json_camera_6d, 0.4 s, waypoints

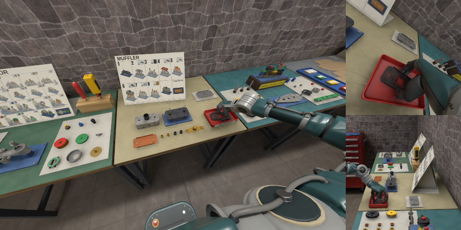R 291 2 700, -1 66 75, -6 -75 66, 50, tips 16 13 124, 23 79 125, 6 79 125, -10 43 56, -22 42 50. Base. Head -16 49. Camera 547, 0 -66 -75
{"arm": {"position": [0.291, 0.002, 0.700], "rotation": [-0.998, 0.041, -0.044, -0.059, -0.752, 0.657], "gripper": 0.050, "thumb": [0.016, 0.013, 0.124], "index": [0.023, 0.079, 0.125], "middle": [0.006, 0.079, 0.125], "ring": [-0.010, 0.043, 0.056], "little": [-0.022, 0.042, 0.050]}, "base": [0.000, 0.000, 0.000], "head": [-0.280, 0.849]}

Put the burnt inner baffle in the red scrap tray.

{"arm": {"position": [0.291, 0.000, 0.696], "rotation": [-0.999, 0.034, -0.038, -0.051, -0.744, 0.666], "gripper": 0.038, "thumb": [0.016, 0.012, 0.124], "index": [0.023, 0.080, 0.125], "middle": [0.006, 0.080, 0.125], "ring": [-0.010, 0.043, 0.056], "little": [-0.021, 0.041, 0.051]}, "base": [0.000, 0.000, 0.000], "head": [-0.279, 0.848]}
